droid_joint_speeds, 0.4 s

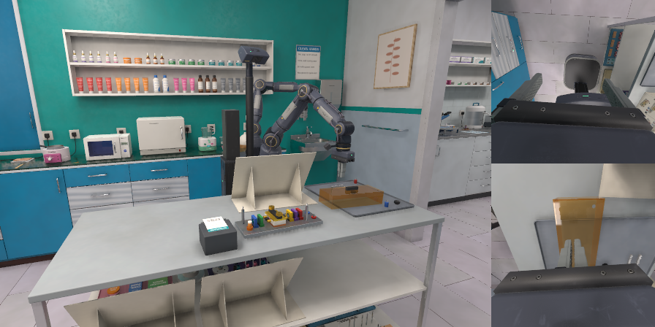R joints 32 27 -46 84 15 57 96, 250 -640 170, 0 0 -100, -11 99 0, 4. L joints -19 14 4 87 -19 87 26, 420 151 384, 0 0 -100, 0 -100 0, 110. Torso joints 574. Base. Camera -527 -1747 537, 25 94 -23, 97 -26 -1

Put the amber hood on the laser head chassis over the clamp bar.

[-0.23, 0.22, -0.02, -0.14, -0.01, 0.01, 0.40, 0.74, 0.00, 0.00, 0.00, 0.00, 0.00, 0.00, 0.00, 0.00, 0.000, 0.000, 0.000, 0.000]
